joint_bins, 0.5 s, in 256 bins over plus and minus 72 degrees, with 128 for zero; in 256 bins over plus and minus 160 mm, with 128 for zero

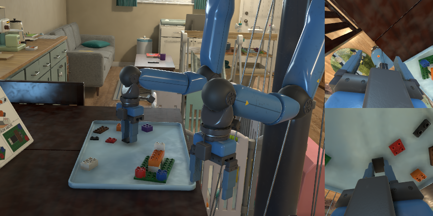R joints 13 -2 103 0 -101 -20, 412 -294 28, 0 0 -100, 12 -99 0, 31. L joints 0 17 91 0 -109 0, 536 217 100, 0 0 -100, 0 -100 0, 94. Torso joints 843. Base. Camera 1182 784 547, -62 -73 -29, -77 64 4

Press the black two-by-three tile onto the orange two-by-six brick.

101 133 138 128 114 130 56 128 128 128 128 128 128 255 128 128 128 128
